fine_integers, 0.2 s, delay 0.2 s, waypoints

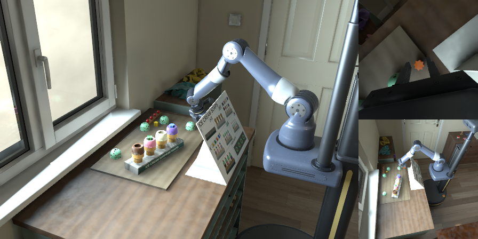R 541 -190 41, -17 -39 -91, -92 39 0, 42. Base. Camera 34 1418 900, 34 -83 -44, -92 -39 2
54068,-19040,4109,15184,-23015,3397,4151,0,0,0

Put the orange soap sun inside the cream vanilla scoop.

54094,-19053,4013,15306,-22974,3452,2151,-1,-60,-1
